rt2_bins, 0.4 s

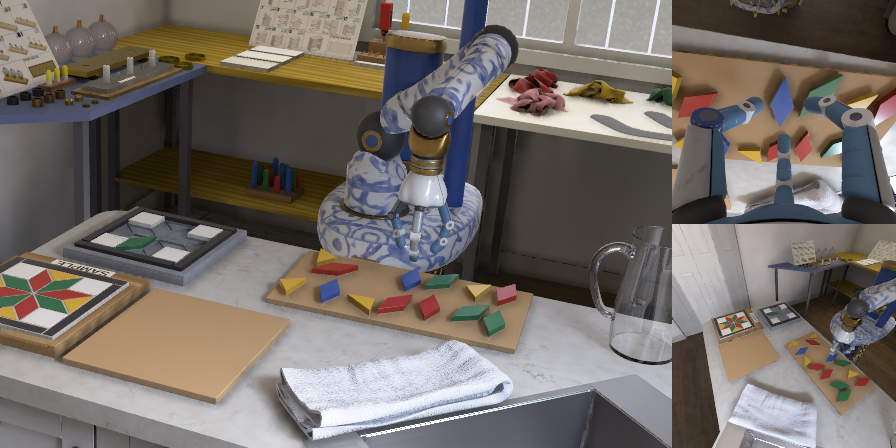R 434 198 81, 0 -1 -100, 36 93 0, 55, tips 0 -35 147, 31 18 147, -31 18 147. Base. Camera 2135 602 789, -88 -29 -36, -34 94 7

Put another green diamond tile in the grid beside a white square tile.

0 118 170 106 128 128 128 157 128 128 128 128 128 128 128 128 128 128 128 128
